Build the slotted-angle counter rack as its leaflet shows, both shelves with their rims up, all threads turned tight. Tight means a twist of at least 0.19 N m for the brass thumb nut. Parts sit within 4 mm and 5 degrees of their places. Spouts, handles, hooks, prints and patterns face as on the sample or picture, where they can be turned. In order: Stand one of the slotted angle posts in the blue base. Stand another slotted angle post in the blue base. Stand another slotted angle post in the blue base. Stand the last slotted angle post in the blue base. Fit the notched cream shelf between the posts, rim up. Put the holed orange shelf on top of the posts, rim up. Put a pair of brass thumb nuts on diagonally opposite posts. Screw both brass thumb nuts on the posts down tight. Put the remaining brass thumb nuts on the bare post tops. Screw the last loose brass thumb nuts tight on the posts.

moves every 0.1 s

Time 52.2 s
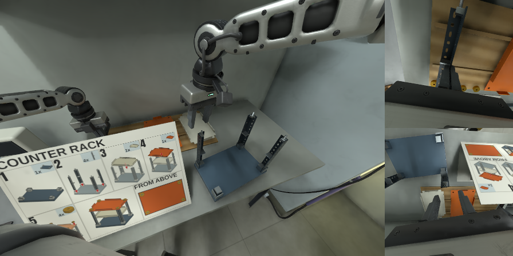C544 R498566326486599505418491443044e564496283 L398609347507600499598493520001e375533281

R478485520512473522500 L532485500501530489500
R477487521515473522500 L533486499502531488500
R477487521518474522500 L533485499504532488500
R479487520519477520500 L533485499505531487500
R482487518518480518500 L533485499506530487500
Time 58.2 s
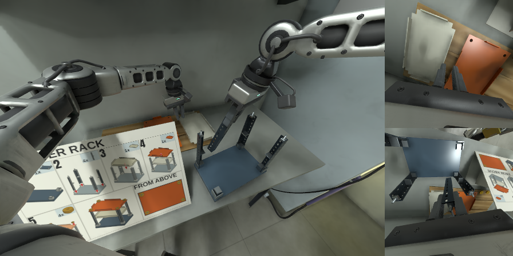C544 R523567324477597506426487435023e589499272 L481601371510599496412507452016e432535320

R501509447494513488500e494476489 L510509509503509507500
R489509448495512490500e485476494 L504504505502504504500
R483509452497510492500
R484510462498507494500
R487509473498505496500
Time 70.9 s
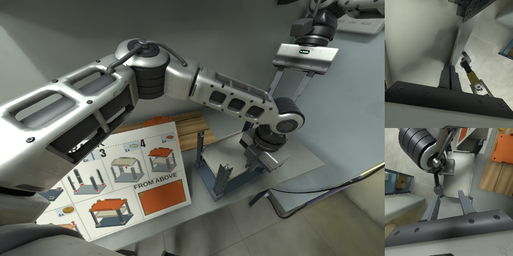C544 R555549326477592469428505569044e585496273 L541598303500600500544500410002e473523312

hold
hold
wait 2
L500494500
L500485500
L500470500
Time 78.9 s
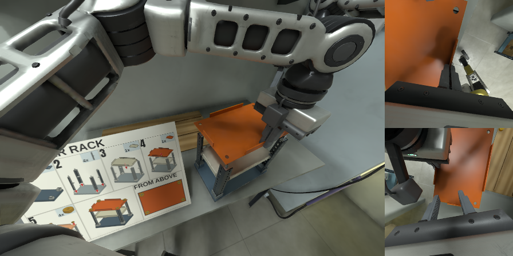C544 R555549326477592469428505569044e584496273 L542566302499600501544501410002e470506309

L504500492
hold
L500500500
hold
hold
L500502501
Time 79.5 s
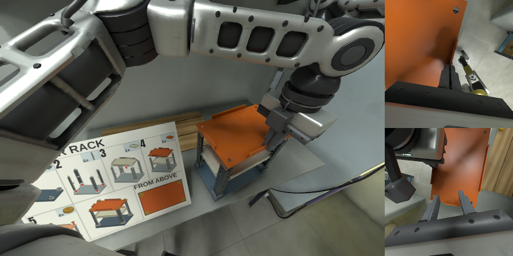C544 R555549326477592469428505569044e585496273 L542566300500600501543501410002e471506309

L500505501500500500500
L501508501
L500509501500500500500
L500509501
L500507501
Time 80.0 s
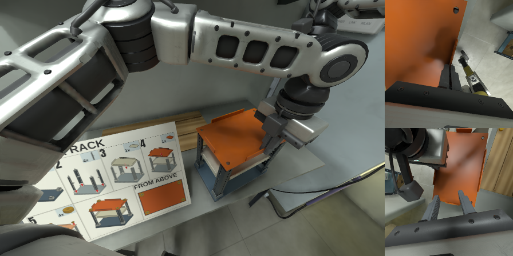C544 R555549326477592469428505569044e585496273 L542571301500600500543500410002e471508310

L500505500
L500503500
L500501500
L500500500
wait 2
L500501500
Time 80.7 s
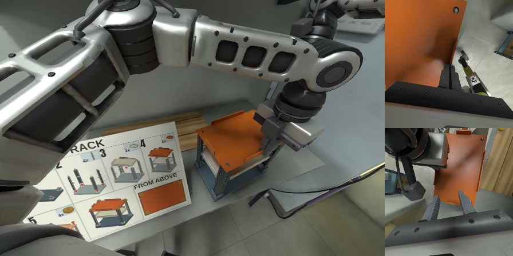C544 R555549326477592469428505569044e585496273 L543572301500600500544500410002e471509310

L500502500
L500504500
L500505500
L500505500
L500503500
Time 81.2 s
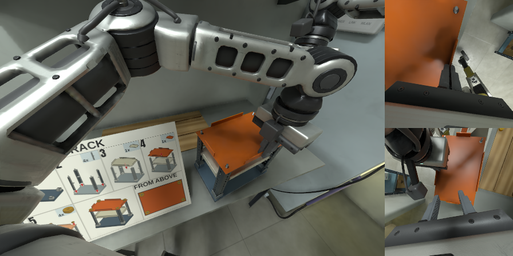C544 R555549326477592469428505569044e585496273 L543575301500600500543500410002e472511310

hold
hold
L499502500500500500516
hold
hold
L500502501
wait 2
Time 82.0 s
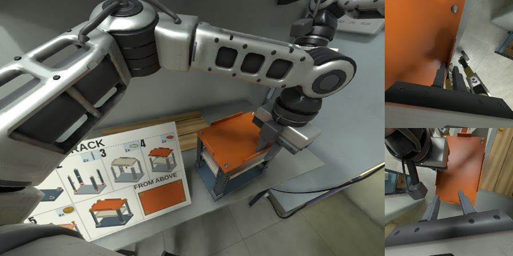C544 R555549326477592469428505569044e585496273 L543575301500600500543500410018e472511310

R499501502502494501500 L500496501500500500528
R498503504505487502500 L499490501
R497506507508478505500 L495482506499498500500e493489499
R495507510511468507500 L489478512500495500500
R494508513513461507500 L480480523500490500500
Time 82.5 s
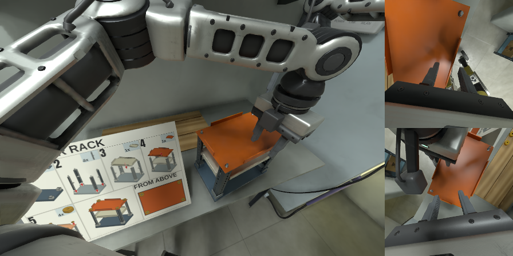C544 R553551329480594473409493541044e584498275 L540568304500600500547500412046e469507310

R493509514514457507500 L471484532500486500500
R493510514513456506500 L465489539500483500500
R493510513513455505500e496505506 L463494541500481500500e465496508
R494509513512454505500e495504505 L462497541500480500500e466498506
R493509513511454504500 L461499540500479500500e467499504
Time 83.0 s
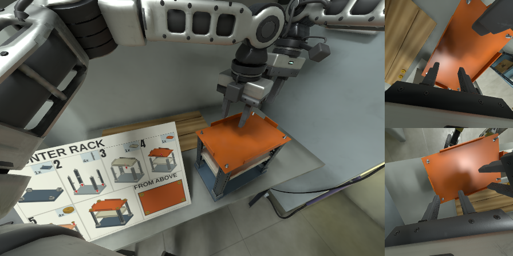C544 R550557336488598483412482457044e582502278 L522563324500600500573500431046e450505315

R493510514510454503500 L461503539500478500500
R493509514510454502500 L461506538500477500500
R494509513509454501500 L460509536500476501500
R494509513508454499500 L460511533500475501500
R494508513507457499500 L460514529500475500500e474505499
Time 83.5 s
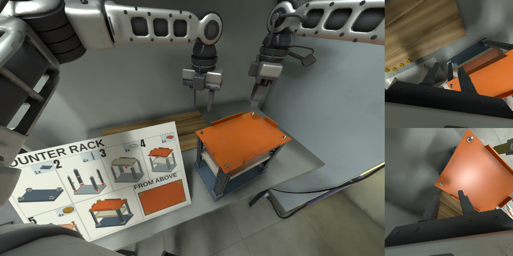C544 R547561343495600493470492405044e579506282 L502565343500600500594500465046e434508316

R494508511506462499500 L460517525500476500500
R496506508505471498500 L459519522500476500500
R498504505503482499500 L459521519500475500500
R499501502501492500500 L461521515501477500500
L464519511501480501500e478506495
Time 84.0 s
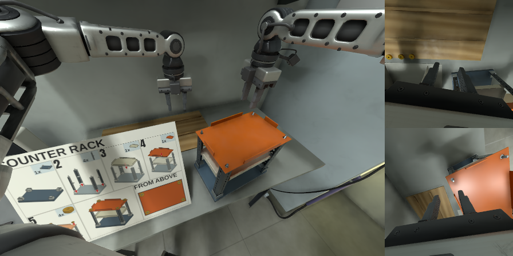C544 R544565348500600500524500403044e578509283 L478577356501600500599499516046e420513315

L473515507500485501500e485504496
R500500500500500500500 L484509504500490500500e491502497
L492505502
hold
hold
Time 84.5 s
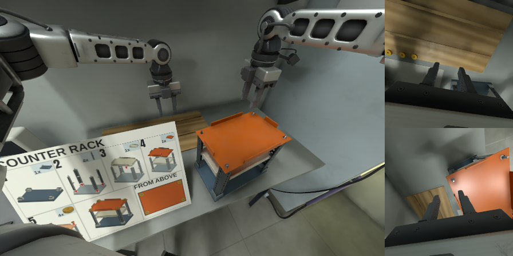C544 R544564348500600500524500403044e577509283 L470581359500600500595500532046e415514313

hold
hold
B500500504
B500500512
B501500521
R499500500 L499500500 B501500530
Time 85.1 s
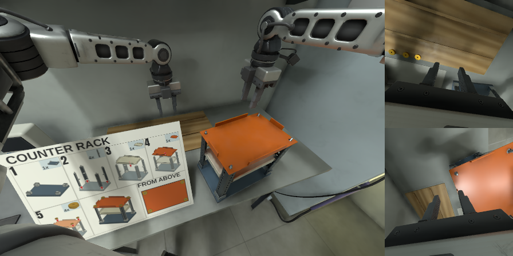C544 R544564348500600500524500403044e577509284 L470581359500600500595500532046e415514314

L499500500 B501500538
R499500500 B501500545
B501500552
L499500500 B501500559
R499500500 B501500565
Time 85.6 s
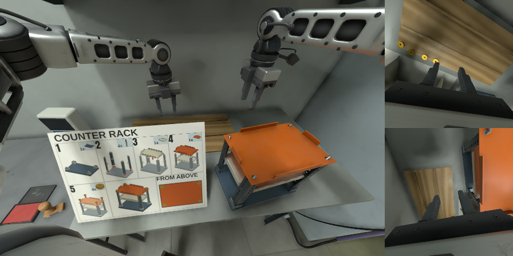C544 R544564348500600500524500403044e577509284 L469581358500600500595500532046e414514313

L499500500500499500500 B502500569
B502500573
R500500501 B502500577
B502500579
B502500580
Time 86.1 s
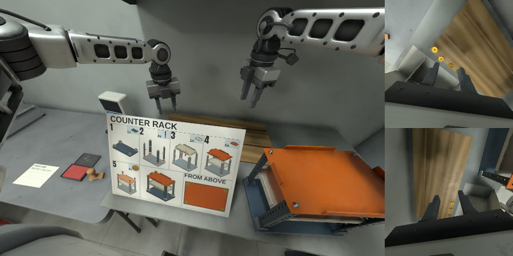C544 R544564348500600500524500403044e579509281 L469581359500600500595500532046e417514315

B502501581
B502501580
B501500578
B501500576
B502500573
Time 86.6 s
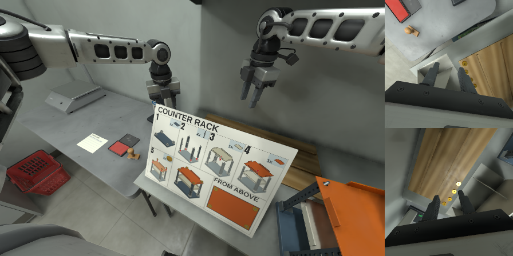C544 R544564348500600500524500403044e579509281 L469581359500600500595500532046e417514315

B502500569
B501500564
B501500558
B501500551
R501500500 L501500500 B501500544
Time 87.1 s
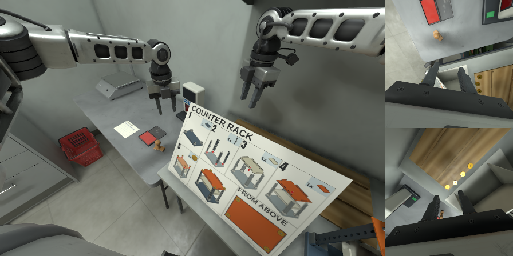C544 R544564348500600500524500403044e578509282 L469581359500600500595500532046e416514315

B501500536
R501500499 B501500528
L501500500 B501500520
R501500500 B500500511
R501500500 L501500500500501500500
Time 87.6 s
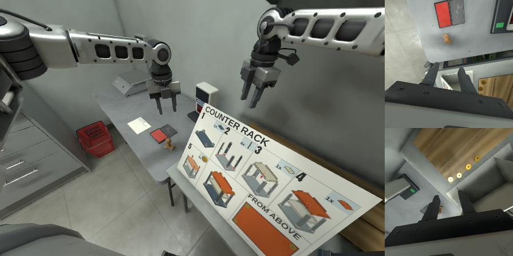C544 R544564348500600500524500403044e577509283 L470581358500600500595500532046e415514313

hold
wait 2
R500500500
hold
hold
R501508498
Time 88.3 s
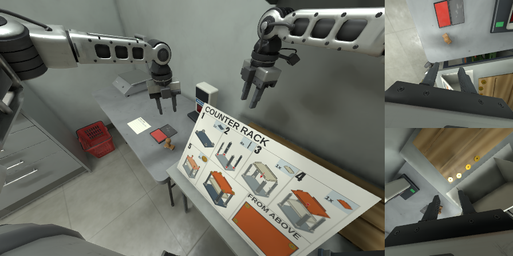C544 R544564348500600500524500403044e577509284 L470581358500600500595500531046e414514313

R502517497
R505531496
R506543494
R506549494
R505550495
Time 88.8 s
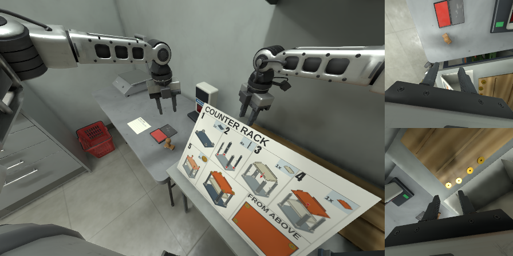C544 R547585345500600500524500403044e582517283 L470581358500600500595500531046e414514313

R503550492500501500500
R499549489
R496544483e505515499
R495537478
R496525481
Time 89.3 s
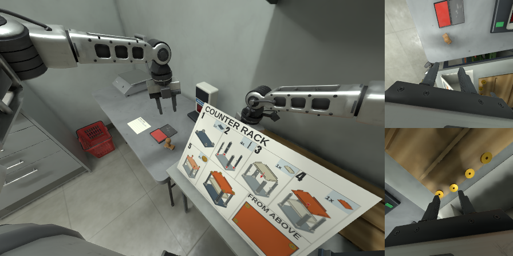C544 R546609336500600500523500403044e586526283 L470581358500600500595500532046e414514313

R497516486
R498507493
hold
R500500500
R500500500
R500501500
R500505500
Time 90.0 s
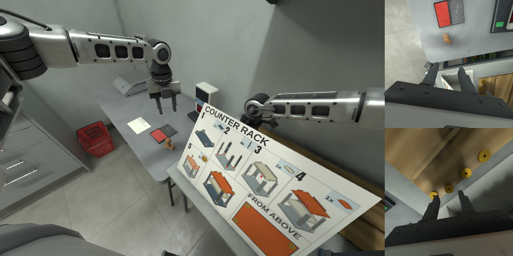C544 R545612334500600500523500403044e587528282 L470581359500600500595500532046e414514313

R500511500
R500518500
R500524499
R500523499
R500518500
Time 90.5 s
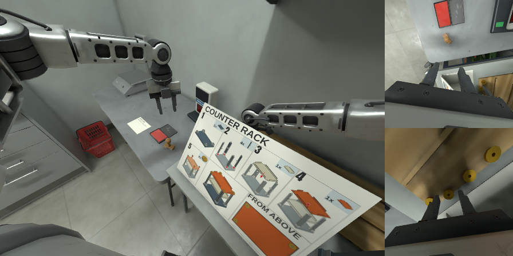C544 R545622333500600500523500403044e585534283 L470581358500600500595500532046e414514313

R500512500
R500507500
hold
R500501500
hold
hold
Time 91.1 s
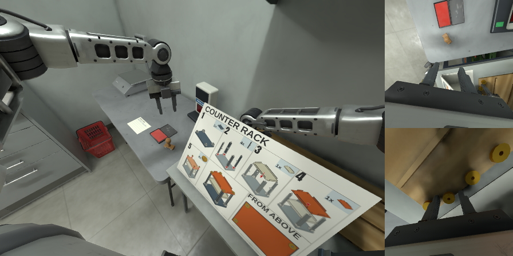C544 R545625333500600500523500403044e585536284 L470581359500600500595500532046e414514313

R500500500500500500477
hold
hold
hold
hold
R500500500500500500493
hold
R500500500500500500504
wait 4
R500495500 L500502498
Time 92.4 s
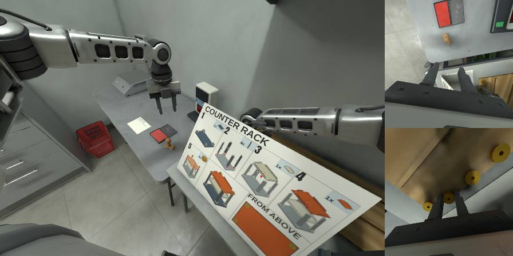C544 R545626333500600500523500403027e585536284 L470581359500600500595500532046e414514313

R501490500 L500503497
R504481501500498500500 L499505495
R507474503500494500500 L500506494
R514468506500488500500 L500505495
R523465507500483500500 L500504496
